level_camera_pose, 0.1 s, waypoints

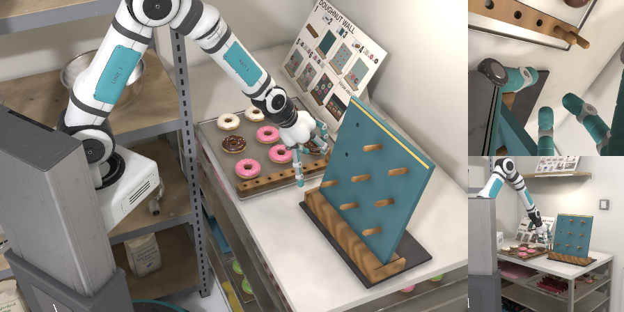R 191 1012 1179, 52 83 19, 85 -49 -19, 38, tips 0 -27 147, 111 -36 131, 16 22 146, -16 22 147, -113 -37 129. Base. Camera 1146, -2 66 75, 100 3 0
R548753545552583519585451481038t500500500i500500500m500500500r500500500l500500500 B500500500

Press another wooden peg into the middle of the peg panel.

R551753551539592510586468460039i501499499r499501499l501501501
